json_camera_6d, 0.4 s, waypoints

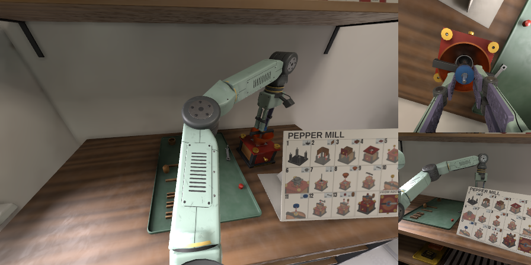R 285 -35 593, 1 83 56, -88 27 -39, 29. Base. Camera 495, 0 -82 -57
{"arm": {"position": [0.285, -0.035, 0.593], "rotation": [0.477, 0.491, -0.729, -0.879, 0.272, -0.392], "gripper": 0.029}, "base": [0.000, 0.000, 0.000]}

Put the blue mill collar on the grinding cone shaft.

{"arm": {"position": [0.285, -0.033, 0.594], "rotation": [0.477, 0.491, -0.729, -0.879, 0.273, -0.392], "gripper": 0.044}, "base": [0.000, 0.000, 0.000]}
